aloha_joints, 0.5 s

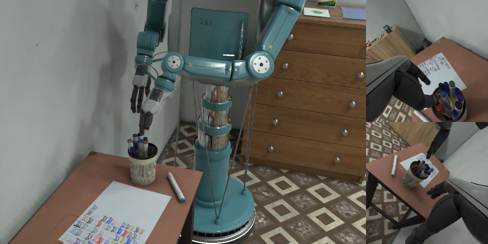R joints -35 14 -3 144 1 -70 14, 250 -238 194, -5 0 -100, 100 0 -5, 96, tips 15 -12 123, 21 106 124, 4 106 125. L joints 42 -11 -68 74 -1 -75 75, 452 -156 207, 0 -21 -98, -100 0 0, 16, tips 15 -25 124, 15 -69 126, 6 -43 74. Torso joints 364. Camera 1472 217 826, -85 -21 -48, -26 97 4
[0.740, -0.195, -1.187, 1.290, -0.011, -1.317, 1.315, 0.17, 0.015, -0.025, 0.124, 0.015, -0.069, 0.126, 0.006, -0.043, 0.074, -0.610, 0.248, -0.051, 2.513, 0.021, -1.218, 0.245, 1.00, 0.015, -0.012, 0.123, 0.021, 0.106, 0.124, 0.004, 0.106, 0.125, 0.364]

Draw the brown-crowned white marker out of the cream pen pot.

[0.759, -0.186, -1.238, 1.251, 0.011, -1.274, 1.363, 0.15, 0.015, -0.026, 0.124, 0.015, -0.068, 0.126, 0.006, -0.043, 0.075, -0.610, 0.248, -0.052, 2.513, 0.021, -1.218, 0.245, 1.00, 0.015, -0.012, 0.123, 0.021, 0.106, 0.124, 0.004, 0.106, 0.125, 0.364]
